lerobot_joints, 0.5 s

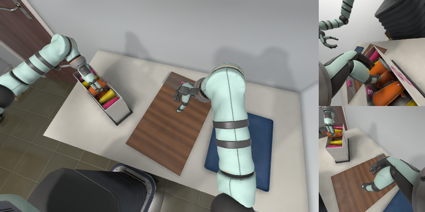R joints 58 44 -26 82 120 -114 58, 518 -176 305, -48 24 -84, 82 47 -33, 38, tips 13 14 105, 18 65 105, 3 65 105. L joints 52 44 -34 70 138 -113 -44, 494 214 193, -4 -7 -100, 31 95 -8, 24, tips 13 -20 104, 17 -57 105, 3 -56 105. Torso joints 320. Base. Camera 304 -234 760, 36 22 -91, 43 -90 -5
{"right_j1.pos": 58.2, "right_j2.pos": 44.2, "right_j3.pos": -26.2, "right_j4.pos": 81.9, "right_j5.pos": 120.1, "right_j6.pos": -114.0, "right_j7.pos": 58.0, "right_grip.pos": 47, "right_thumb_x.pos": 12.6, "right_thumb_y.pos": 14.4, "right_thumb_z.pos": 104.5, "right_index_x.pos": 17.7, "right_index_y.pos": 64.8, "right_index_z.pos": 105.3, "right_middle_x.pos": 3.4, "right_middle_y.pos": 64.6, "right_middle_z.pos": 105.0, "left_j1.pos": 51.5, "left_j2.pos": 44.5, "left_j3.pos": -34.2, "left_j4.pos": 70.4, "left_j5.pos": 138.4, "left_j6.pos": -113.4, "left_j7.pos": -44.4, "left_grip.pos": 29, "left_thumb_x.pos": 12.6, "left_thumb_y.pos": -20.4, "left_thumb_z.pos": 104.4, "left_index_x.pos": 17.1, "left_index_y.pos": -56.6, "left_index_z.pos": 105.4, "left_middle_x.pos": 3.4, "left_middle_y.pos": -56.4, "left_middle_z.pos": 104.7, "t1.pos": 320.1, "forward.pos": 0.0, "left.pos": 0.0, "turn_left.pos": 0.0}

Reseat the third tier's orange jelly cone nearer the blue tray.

{"right_j1.pos": 66.7, "right_j2.pos": 37.4, "right_j3.pos": -31.5, "right_j4.pos": 70.7, "right_j5.pos": 123.6, "right_j6.pos": -114.4, "right_j7.pos": 63.8, "right_grip.pos": 47, "right_thumb_x.pos": 12.5, "right_thumb_y.pos": 14.3, "right_thumb_z.pos": 104.5, "right_index_x.pos": 17.6, "right_index_y.pos": 64.9, "right_index_z.pos": 105.3, "right_middle_x.pos": 3.6, "right_middle_y.pos": 63.9, "right_middle_z.pos": 105.1, "left_j1.pos": 52.9, "left_j2.pos": 44.3, "left_j3.pos": -30.7, "left_j4.pos": 85.0, "left_j5.pos": 132.9, "left_j6.pos": -106.1, "left_j7.pos": -41.4, "left_grip.pos": 11, "left_thumb_x.pos": 13.6, "left_thumb_y.pos": -32.2, "left_thumb_z.pos": 101.6, "left_index_x.pos": 16.8, "left_index_y.pos": -47.2, "left_index_z.pos": 102.7, "left_middle_x.pos": 3.4, "left_middle_y.pos": -54.1, "left_middle_z.pos": 104.0, "t1.pos": 320.1, "forward.pos": 0.0, "left.pos": -0.1, "turn_left.pos": 0.0}
